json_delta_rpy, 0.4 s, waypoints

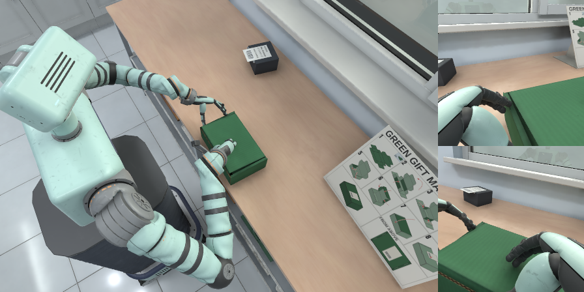R 405 -77 109, 2 57 -82, 100 -7 -2, 49, tips 13 9 105, 18 69 105, 4 71 105. L 460 51 84, -3 -67 -74, -100 1 2, 81, tips 17 10 103, 19 -88 105, 3 -89 105. Base. Camera 165 -501 1021, 23 41 -88, 84 -54 -4

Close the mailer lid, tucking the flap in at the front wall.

{"right": {"position": {"x": -0.6, "y": 0.0, "z": -9.7}, "rotation": {"roll": 0.4, "pitch": 7.4, "yaw": 0.4}, "grip": 0.74, "thumb": {"thumb_x": 0.0, "thumb_y": -4.9, "thumb_z": 0.0}, "index": {"index_x": 0.0, "index_y": 5.6, "index_z": 0.0}, "middle": {"middle_x": -0.8, "middle_y": 7.6, "middle_z": 0.0}}, "left": {"position": {"x": 0.4, "y": -1.3, "z": -3.7}, "rotation": {"roll": 0.2, "pitch": 0.3, "yaw": -0.4}, "thumb": {"thumb_x": -4.3, "thumb_y": -1.2, "thumb_z": -0.1}, "index": {"index_x": -0.8, "index_y": -0.7, "index_z": -0.3}, "middle": {"middle_x": 0.0, "middle_y": -0.1, "middle_z": 0.0}}, "base": {"forward": -0.1, "left": 0.0, "turn_left": 0.0}}
